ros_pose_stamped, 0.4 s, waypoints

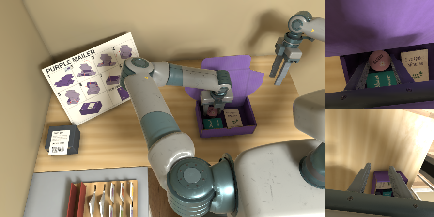R 618 -225 164, -24 14 -96, -97 -1 24, 49. L 559 50 28, 12 0 -99, 0 -100 0, 55. Base. Camera -111 297 1081, 56 -2 -83, -8 -100 -3
right_pose: {position: {x: 0.6179, y: -0.2251, z: 0.1640}, orientation: {x: 0.696, y: -0.704, z: -0.134, w: 0.038}}
right_gripper: {position: 0.0493}
left_pose: {position: {x: 0.5586, y: 0.0498, z: 0.0281}, orientation: {x: -0.998, y: -0.002, z: -0.059, w: 0.000}}
left_gripper: {position: 0.0546}
base: {forward: 0.0000, left: 0.0000, turn_left: 0.000}

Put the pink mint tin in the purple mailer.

right_pose: {position: {x: 0.6179, y: -0.2251, z: 0.1640}, orientation: {x: 0.696, y: -0.704, z: -0.133, w: 0.039}}
left_pose: {position: {x: 0.5582, y: 0.0501, z: 0.0188}, orientation: {x: -0.998, y: -0.002, z: -0.063, w: 0.000}}
left_gripper: {position: 0.0696}
base: {forward: 0.0000, left: -0.0001, turn_left: 0.000}
